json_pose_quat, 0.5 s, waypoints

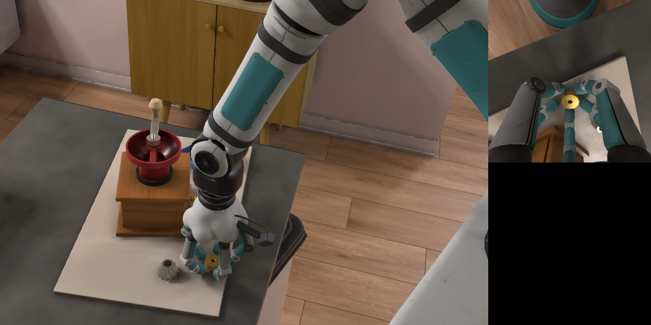R 514 82 24, 0 0 -100, 76 65 0, 36, tips 0 -26 146, 25 -8 146, 16 21 146, -15 21 146, -25 -8 146. Camera 68 660 868, 43 -63 -65, -78 -62 7
{"arm": {"position": [0.514, 0.082, 0.024], "rotation": [0.000, -0.421, -0.907, 0.001], "gripper": 0.036, "thumb": [0.000, -0.026, 0.146], "index": [0.025, -0.008, 0.146], "middle": [0.016, 0.021, 0.146], "ring": [-0.015, 0.021, 0.146], "little": [-0.025, -0.008, 0.146]}}

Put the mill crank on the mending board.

{"arm": {"position": [0.515, 0.082, 0.052], "rotation": [0.001, -0.427, -0.904, -0.001], "gripper": 0.042, "thumb": [0.000, -0.029, 0.146], "index": [0.029, -0.009, 0.146], "middle": [0.017, 0.023, 0.146], "ring": [-0.017, 0.024, 0.146], "little": [-0.028, -0.009, 0.146]}}
